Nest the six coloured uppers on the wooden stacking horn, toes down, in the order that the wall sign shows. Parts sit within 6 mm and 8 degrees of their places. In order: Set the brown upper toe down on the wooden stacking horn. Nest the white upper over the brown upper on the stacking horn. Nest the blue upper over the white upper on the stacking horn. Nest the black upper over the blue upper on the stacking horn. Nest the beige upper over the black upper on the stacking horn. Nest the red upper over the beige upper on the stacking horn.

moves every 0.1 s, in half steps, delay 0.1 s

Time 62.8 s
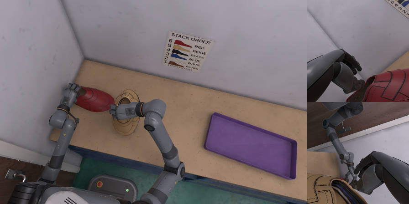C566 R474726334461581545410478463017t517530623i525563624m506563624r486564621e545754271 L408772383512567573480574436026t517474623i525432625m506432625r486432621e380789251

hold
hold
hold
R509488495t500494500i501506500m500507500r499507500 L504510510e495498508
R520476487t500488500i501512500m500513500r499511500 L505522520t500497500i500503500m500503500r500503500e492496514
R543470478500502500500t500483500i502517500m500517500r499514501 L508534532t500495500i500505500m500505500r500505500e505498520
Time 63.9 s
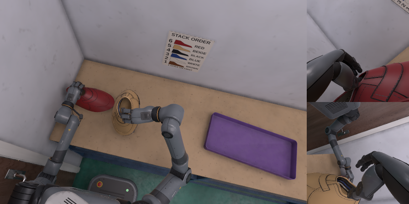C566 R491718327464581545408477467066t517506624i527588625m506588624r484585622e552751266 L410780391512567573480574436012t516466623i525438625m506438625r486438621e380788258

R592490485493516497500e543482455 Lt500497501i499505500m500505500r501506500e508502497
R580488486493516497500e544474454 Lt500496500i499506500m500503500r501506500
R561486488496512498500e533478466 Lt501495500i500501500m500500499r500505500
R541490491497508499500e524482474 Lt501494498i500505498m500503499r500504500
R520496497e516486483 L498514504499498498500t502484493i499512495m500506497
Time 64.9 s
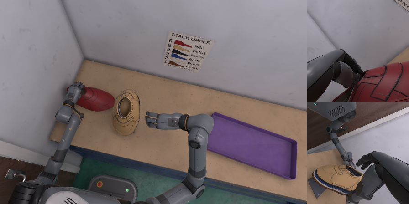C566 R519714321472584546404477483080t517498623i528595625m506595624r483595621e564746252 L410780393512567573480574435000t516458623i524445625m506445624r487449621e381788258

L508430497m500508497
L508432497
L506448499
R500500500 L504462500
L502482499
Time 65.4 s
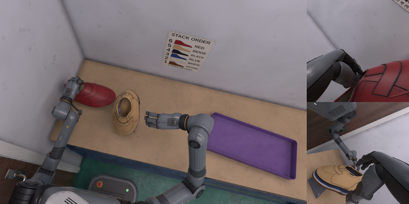C566 R519714321472584546404477483080t517498623i528595625m506595624r483595621e564746252 L412765392512567573481574436000t516458622i524445625m506445624r487450621e378786264

hold
hold
hold
L502494499502496503500
L503488498503490508500
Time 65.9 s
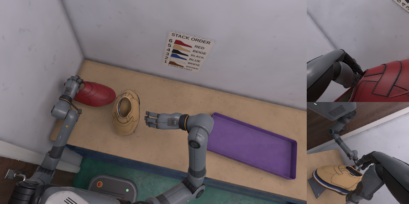C566 R519714321472584546404477483080t517498623i528595625m506595624r483595621e564746252 L412762392512567573481574436000t516458622i524445625m506445624r487450621e378786265

L510478496504484514500e535504504
L516470495507480519500e533500508
L521460492508478524500e519496516
L524454490508476528500e505492527
L525446487507478531500e508490535
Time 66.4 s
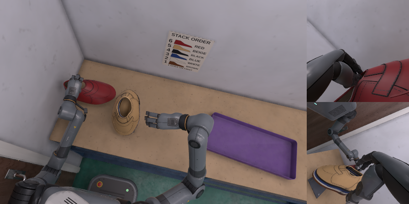C566 R519714321472584546404477483080t517498623i528595625m506595624r483595621e564746252 L414756391492564577479574436000t516458622i524445625m506445624r487450621e385786267

L530440484506480532500e517488539
L536432478502486534500
L540426473499490536500
L538420467496500535500
L537418461493508535500
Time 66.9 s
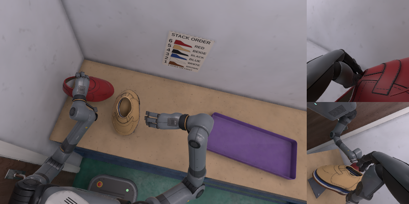C566 R519714321472584546404477483080t517498623i528595625m506595624r483595621e564746252 L422739386461553575467569435000t516458622i524445625m506445624r487450620e389782277

L535424457490518530500
L532430457490526525500
L526438458491532520500
L522446460492534514500
L520454464493534511500
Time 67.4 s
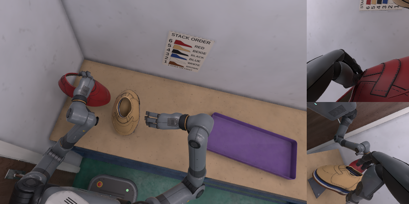C566 R519714321472584546404477483080t517498623i528595625m506595624r483595621e564746252 L431719376462548579439552440000t516458622i524445625m506446624r487453619e390775288

L521458466494536509500
L518462468494538509500
L516466469495538508500
L514470470496538505500
L514472470495538503500
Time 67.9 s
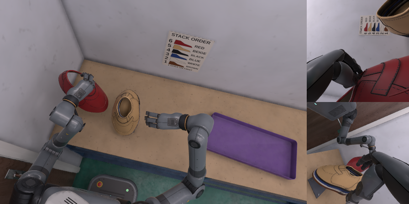C566 R519714321472584546404477483080t517498623i528595625m506595624r483595621e564746252 L437709367486549586418543462000t516458622i524445625m506446624r487454619e387770294

L513474471497538502500
L514476473498538504500
L514478473499538503500
L512480474498538501500
L513482475498538501500
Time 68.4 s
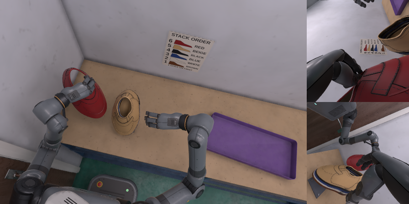C566 R519714321472584546404477483080t517498623i528595625m506595624r483595621e564746252 L441702359514551585408539492000t516458622i524445625m506446624r487454619e386766298

L513482475500538500500
L513484475500538500500
L516484476500538500500e516488511
L516486476502538499500e519488512
L516486476502538499500t505473487m500508496e516488511
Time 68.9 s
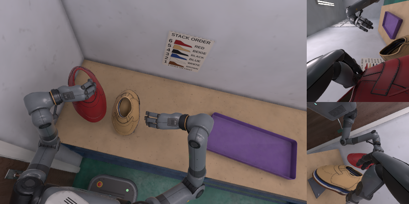C566 R519714321472584546404477483080t517498623i528595625m506595624r483595621e564746252 L446698352542551575411539524000t516458622i524445625m506446624r487454619e387763301

L516488476502538499500
L517488478503538498500
L517492478503538498500
L520492476503538498500
L522492475505538497500
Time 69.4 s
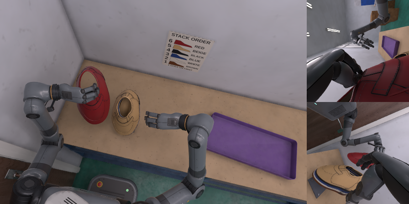C566 R519714321472584546404477483080t517498623i528595625m506595624r483595621e564746252 L451695345567548557426539555000t516458623i524445625m506446624r487454619e391760304

L525494473505536497500
L538496462503530498500
L554498450502520499500e514502500
L573508443502510499500e503512493
L584522441
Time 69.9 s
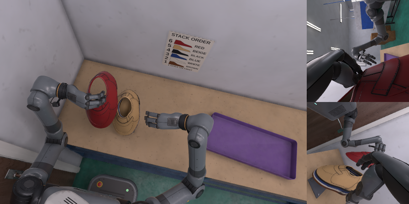C566 R519714321472584546404477483080t517498623i528595625m506595624r483595621e564746252 L461693335582545537446538575000t516458623i524445625m506446624r487454619e397759305

L584542453e497528476
L577560469e485532472
L558580490e484540463
L540594508e489548455
L523596521e490544454
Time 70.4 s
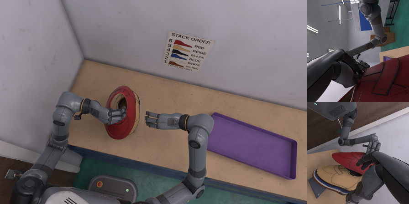C566 R520714321472584546404477483080t517498623i528595625m506595624r483595621e564746252 L482706325582544536447538576000t516458623i524445625m506446624r487454619e395766299

L511590529503500501500e488538458
L504574526
L502558518503500501500t504479491i499514494m500506497
L501544513t501493497i500505498m500502499
L502532511t500501500i500499500m500499500r500499500
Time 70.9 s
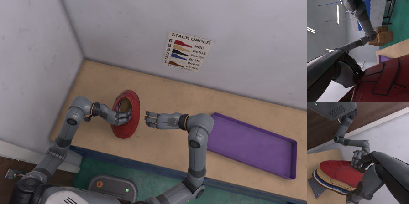C566 R519714321472584546404477483080t517498623i528595625m506595624r483595621e564746252 L485728331582543536447537576000t516458623i524445625m506446624r487454619e392776288

L501518506t500501500i500499500m500498500r500498500
L500506500502500499500t500501500i500498500m500498500r500497500
L498498497t500501499i500497500m500497500r500497500
L495496496t501505500i501494500m500494501r499492501
L487492494t501509500i501494500m500494501r499491501
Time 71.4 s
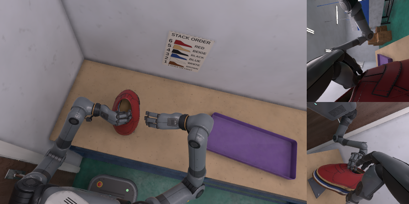C566 R519714321472584546404477483080t517498623i528595625m506595624r483595621e564746252 L485732332583543537447536577003t516462623i524442625m506444624r487451619e391777286

L478488490t501509500m500495501r499491501
L470484486t500505500r499491501
L464482484t500501500
L467484485m500499500
L475486490
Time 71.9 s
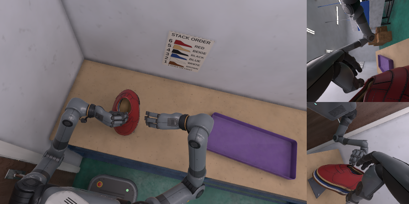C566 R519714321472584546404477483080t517498623i528595625m506595624r483595621e564746252 L479729329583543537447536577018t517471623i525437625m506437625r486438620e388777286

L487492494
hold
hold
L500498500494504501500t500503501i500497500m500497500r500496501
L498496501488508500500t500509501i501491500m500491500r499491501
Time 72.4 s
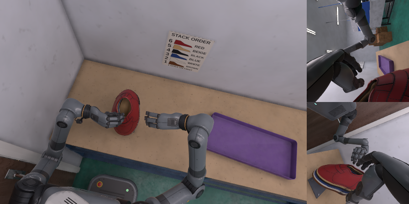C566 R519714321472584546404477483080t517498623i528595625m506595624r483595621e564746252 L476727328583543537447536577017t517470623i525437625m506436625r486437620e387777285

L498494504483514499500t500514500i501486500m500486500r499486500
L496492505477518500500t500517500i502483500m500483500r499488500
L497488507471522499500t500518500i502482500m500484500r499484500
L498486508469522500500t500519500i502482500m500482500r498481500
L498484508469524500500
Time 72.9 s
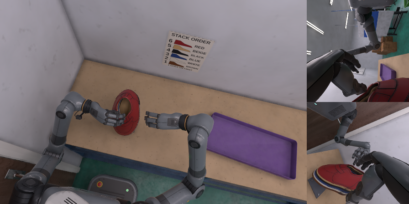C566 R519714321472584546404477483080t517498623i528595625m506595624r483595621e564746252 L475725328586548517457550576054t517488624i527418625m506418625r484420621e389774290

L498484508468524501500
L499484510468522501500
L500484512468522501500e513476525
L501484513468522501500e501470528
L501484513468522501500e505470527
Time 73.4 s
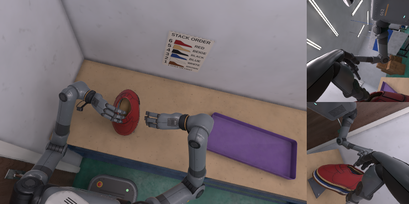C566 R519714321472584546404477483080t517498623i528595625m506595624r483595621e564746252 L475721329586549487471569567080t517502624i528405625m506405625r483405621e394768297

L498482515469522503500
L499480517469522503500
L499476522467520504500
L496472524466518507500
L489460535469512510500
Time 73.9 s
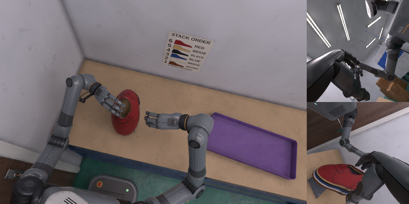C566 R519714321472584546404477483080t517498623i528595625m506595624r483595621e564746252 L475716333578541453482587546080t517502624i528405625m506405625r483405621e398761304

L479450546474502511500
L469452545490484511500
L463458539506472510500
R497498499 L452460537513472506500
L445458536514478503500
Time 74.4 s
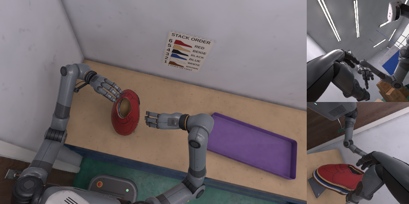C566 R520714321472584546404477483080t517498623i528595625m506595624r483595621e564746252 L470705343576540448473591531080t517502624i528405625m506405625r483405621e395752309

L437454534508486502500
L433452529
R502500499 L445458522
L466468514
L483480506
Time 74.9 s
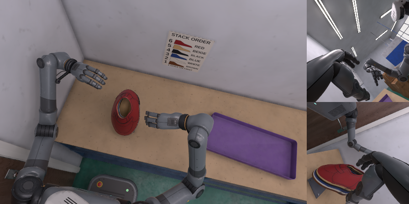C566 R519713321472584546404477483080t517498623i528595625m506595624r483595621e564746252 L453693353581545462467588533080t517502624i528405625m506405625r483405621e388743313

hold
hold
hold
hold
hold
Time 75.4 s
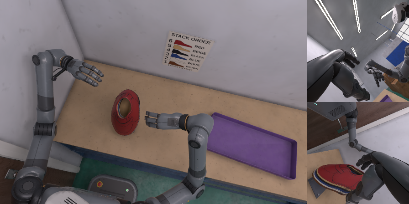C566 R519713321472584546404477483080t517498623i528595625m506595624r483595621e564746252 L451690354581545462467588533080t517502624i528405625m506405625r483405621e388741314

hold
hold
hold
hold
hold
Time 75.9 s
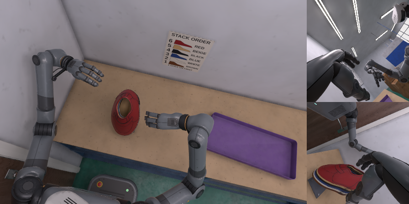C566 R519713321472584546404477483080t517498623i528595625m506595624r483595621e564746252 L451690353581545462467588533080t517502624i528405625m506405625r483405621e388741314

done
